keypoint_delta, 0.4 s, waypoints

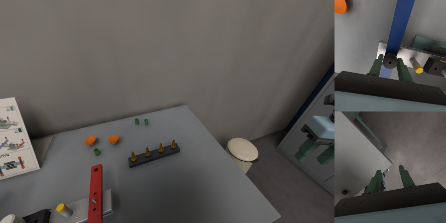R 384 317 212, 0 100 1, 99 0 -15, 45. L -513 412 34, 0 100 0, 93 0 36, 36. Base. Camera 537, 0 61 79, 100 0 0

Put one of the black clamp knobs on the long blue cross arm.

R500500500 L499500500514499505490500497 B500500500
